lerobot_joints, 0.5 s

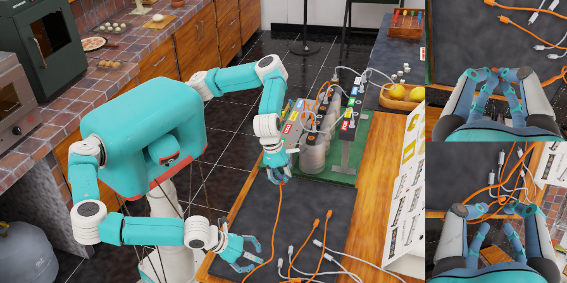R joints 84 50 -82 80 -76 37 -140, 630 -122 119, 41 56 -72, 90 -14 41, 37, tips 0 -25 123, 24 0 123, 0 25 123, -25 0 123. L joints 107 43 -91 84 -79 82 51, 535 139 189, 18 10 -98, 97 -19 16, 2, tips 0 12 121, 6 0 118, 0 -3 118, -14 0 123. Torso joints 453. Base. Camera 1183 -695 1138, -61 53 -59, 71 70 -11
{"right_j1.pos": 83.7, "right_j2.pos": 50.3, "right_j3.pos": -82.1, "right_j4.pos": 79.7, "right_j5.pos": -75.5, "right_j6.pos": 36.6, "right_j7.pos": -139.6, "right_grip.pos": 29, "right_thumb_x.pos": 0.0, "right_thumb_y.pos": -25.1, "right_thumb_z.pos": 123.2, "right_index_x.pos": 24.2, "right_index_y.pos": 0.0, "right_index_z.pos": 122.9, "right_middle_x.pos": 0.0, "right_middle_y.pos": 25.2, "right_middle_z.pos": 123.1, "right_ring_x.pos": -24.6, "right_ring_y.pos": 0.0, "right_ring_z.pos": 123.3, "left_j1.pos": 107.5, "left_j2.pos": 42.8, "left_j3.pos": -90.9, "left_j4.pos": 84.2, "left_j5.pos": -79.4, "left_j6.pos": 82.3, "left_j7.pos": 50.9, "left_grip.pos": 1, "left_thumb_x.pos": 0.0, "left_thumb_y.pos": 11.8, "left_thumb_z.pos": 121.1, "left_index_x.pos": 5.7, "left_index_y.pos": 0.0, "left_index_z.pos": 118.2, "left_middle_x.pos": 0.0, "left_middle_y.pos": -3.3, "left_middle_z.pos": 117.5, "left_ring_x.pos": -14.4, "left_ring_y.pos": 0.0, "left_ring_z.pos": 122.7, "t1.pos": 452.6, "forward.pos": 0.0, "left.pos": 0.0, "turn_left.pos": 0.0}

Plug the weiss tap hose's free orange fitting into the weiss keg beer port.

{"right_j1.pos": 83.9, "right_j2.pos": 50.0, "right_j3.pos": -82.3, "right_j4.pos": 79.6, "right_j5.pos": -75.7, "right_j6.pos": 36.6, "right_j7.pos": -139.3, "right_grip.pos": 29, "right_thumb_x.pos": 0.0, "right_thumb_y.pos": -25.2, "right_thumb_z.pos": 123.1, "right_index_x.pos": 24.4, "right_index_y.pos": 0.0, "right_index_z.pos": 123.0, "right_middle_x.pos": 0.0, "right_middle_y.pos": 24.9, "right_middle_z.pos": 123.0, "right_ring_x.pos": -24.5, "right_ring_y.pos": 0.0, "right_ring_z.pos": 123.3, "left_j1.pos": 107.4, "left_j2.pos": 43.2, "left_j3.pos": -90.9, "left_j4.pos": 84.5, "left_j5.pos": -79.4, "left_j6.pos": 82.2, "left_j7.pos": 50.8, "left_grip.pos": 0, "left_thumb_x.pos": 0.0, "left_thumb_y.pos": -11.8, "left_thumb_z.pos": 104.0, "left_index_x.pos": -20.4, "left_index_y.pos": 0.0, "left_index_z.pos": 96.8, "left_middle_x.pos": 0.0, "left_middle_y.pos": 20.7, "left_middle_z.pos": 96.1, "left_ring_x.pos": 22.5, "left_ring_y.pos": 0.0, "left_ring_z.pos": 92.5, "t1.pos": 452.6, "forward.pos": 3.1, "left.pos": 0.1, "turn_left.pos": -0.3}
